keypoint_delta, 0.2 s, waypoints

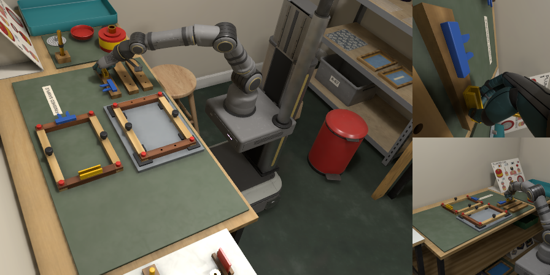R -289 941 1251, -29 81 51, -87 0 -50, 15, tips 13 25 104, 20 53 105, 5 53 105. Base. Camera 985, 9 71 70, 99 -13 0

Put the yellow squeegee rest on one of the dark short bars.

R500499501487500492513500507t501512497i499494498m499494498 B500500500
